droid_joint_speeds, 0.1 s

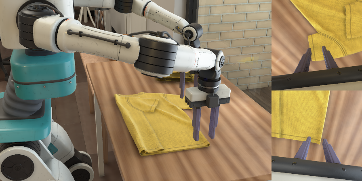R joints 84 39 -104 82 -92 72 -47, 521 -236 36, 0 0 -100, 100 2 0, 43. L joints 85 3 -110 49 -80 72 -76, 575 49 35, 0 0 -100, -85 53 0, 39. Torso joints 313. Base. Camera 107 -1104 638, 19 88 -43, 98 -22 0

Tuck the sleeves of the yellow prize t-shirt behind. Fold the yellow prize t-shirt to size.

[0.00, 0.00, 0.00, 0.00, 0.00, 0.00, 0.00, 0.66, 0.00, 0.00, 0.00, 0.01, 0.00, 0.00, 0.01, 0.70, 0.000, 0.000, 0.000, 0.00]
